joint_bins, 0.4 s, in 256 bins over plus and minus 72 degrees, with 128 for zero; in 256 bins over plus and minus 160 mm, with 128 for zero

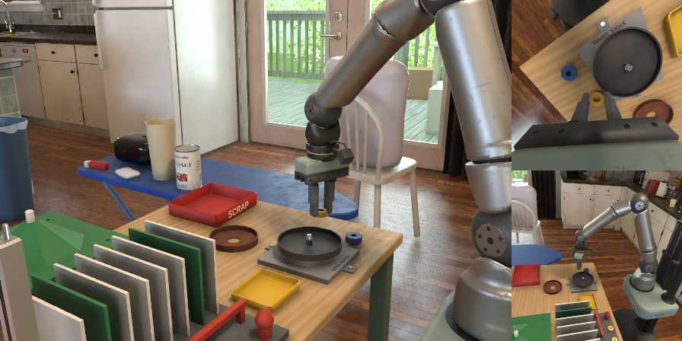R joints 24 17 4 119 -1 44 6, 439 -148 83, 0 0 -100, 43 90 0, 27. Torso joints 364. Base. Camera -58 817 533, 54 -78 -32, -83 -56 -2

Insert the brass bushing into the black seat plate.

121 121 139 138 124 125 107 0 128 128 128 128
